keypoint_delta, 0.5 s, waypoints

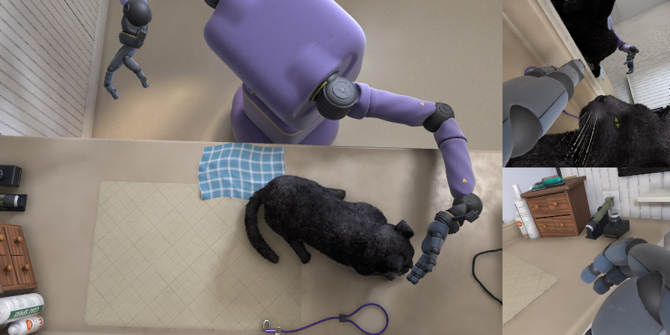R -341 1047 471, 28 61 -74, -93 0 -36, 70, tips 17 -3 105, 26 83 106, 7 83 106. L 402 1047 35, -98 -20 -6, 2 -35 94, 26, tips 51 -88 63, 26 -130 85, 7 -130 85. Camera 1199, 0 97 23, 100 0 0

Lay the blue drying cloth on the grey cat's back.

R502448502504500500496499497t500500500i500500500m500499500 L502451502500497501500497501t500499500i500500500m500500500
